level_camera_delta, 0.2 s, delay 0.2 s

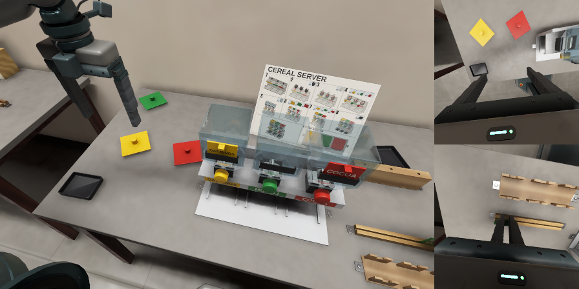R 594 581 161, 1 100 5, -97 0 23, 12. L -247 319 374, 0 100 0, 97 0 -24, 114. Base. Camera 637, 0 75 67, 100 0 0

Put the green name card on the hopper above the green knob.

R485465501499500500488 L500500500 B500500500
